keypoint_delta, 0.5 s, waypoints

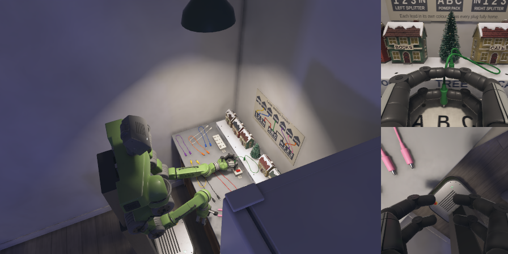R -13 1484 666, 1 100 0, -41 0 -91, 25, tips 19 -20 130, 18 20 131, -18 21 131, -18 -21 131. L 243 1458 1084, 93 4 36, 36 2 -93, 0, tips 19 6 130, 18 -6 130, -18 -11 129, -18 10 129. Base. Camera 1532, -5 71 70, 100 7 0

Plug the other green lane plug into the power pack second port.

R499500499501499505498499497i500501499m500499500r500499501 L496522499501512495498512504t500481484i500527476m500526481r500474481 B500500500
